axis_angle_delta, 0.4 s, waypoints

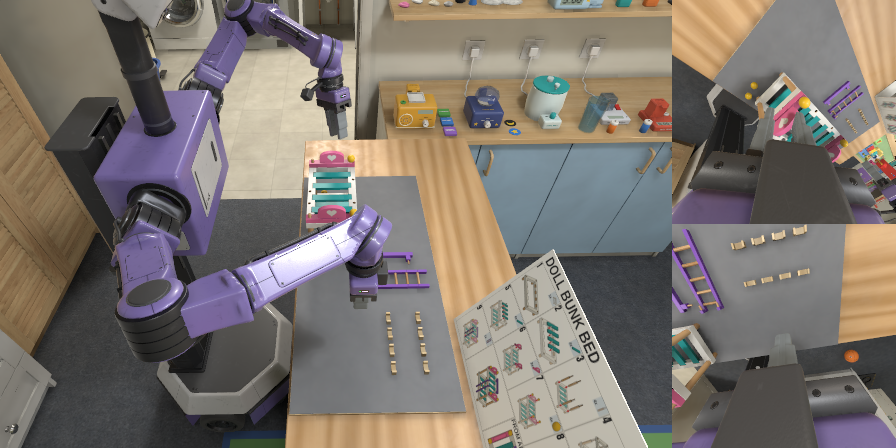R 479 -320 190, 0 0 -100, 0 -100 0, 0. L 441 197 244, 14 -24 -96, 58 -77 27, 28. Base. Camera 433 -801 926, 0 69 -72, 100 -1 -1

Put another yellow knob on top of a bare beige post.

left position: -3.8 1.5 -5.3; rotation: -0.42 0.47 0.78 28.7
base: 0.0 0.0 0.0
